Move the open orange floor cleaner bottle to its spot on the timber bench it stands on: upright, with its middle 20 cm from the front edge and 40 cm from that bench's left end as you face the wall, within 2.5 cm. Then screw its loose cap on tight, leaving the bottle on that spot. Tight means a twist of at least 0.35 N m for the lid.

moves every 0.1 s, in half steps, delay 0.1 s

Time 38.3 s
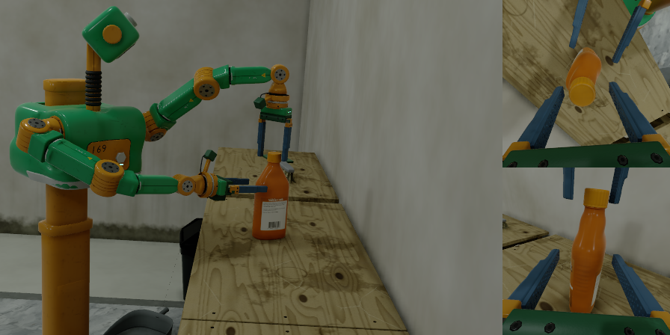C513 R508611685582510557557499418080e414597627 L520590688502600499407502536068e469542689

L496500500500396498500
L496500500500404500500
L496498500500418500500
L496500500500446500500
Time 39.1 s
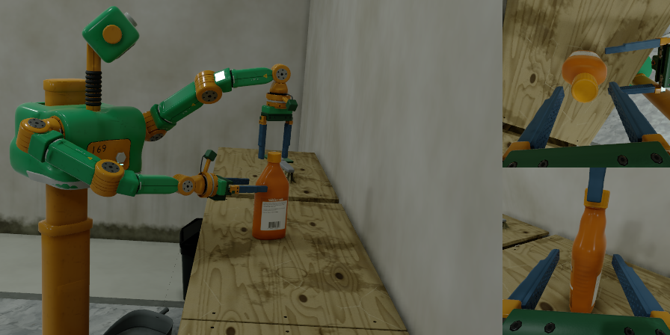C513 R508611685582509557557499418080e414597627 L521590688501600498414500449068e470544688

L502500494500500500460
L502500496500500498460
L498500498500502498460
L496500500500500498490
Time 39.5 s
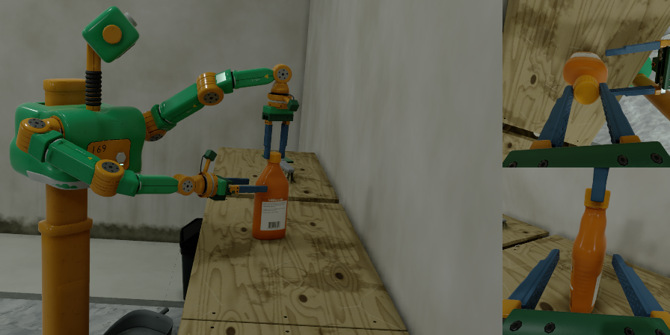C513 R508611686582510557557499418080e414597627 L521590687501600497414500449039e471545688

L496500500500500498490
L498498500500500500490
L496496498
R494498502 L490496497500492498500
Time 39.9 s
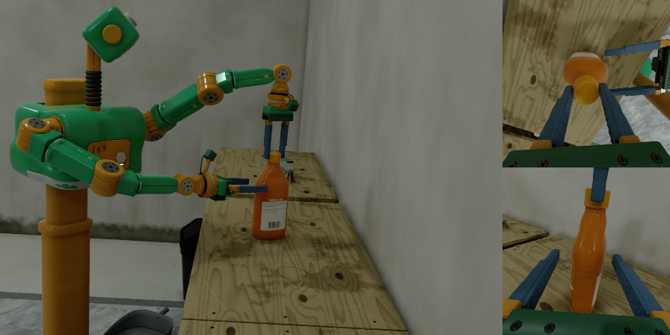C513 R508611685582509557557499418080e414597627 L521590687501600497414499450039e472545689

L482496495500482498500
R492498501 L475496494500476498500
L473496492500476500500
L475496494500478502500
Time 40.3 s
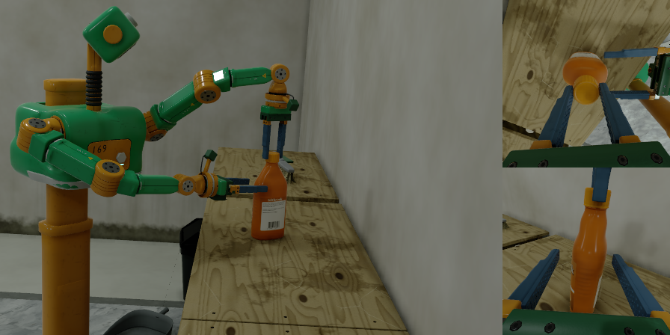C513 R509611686582510557557499418080e414597627 L520590686502600498420500440039e468543685

L480496496500480502500e492494499
L484500497500488500500
L490504499
hold
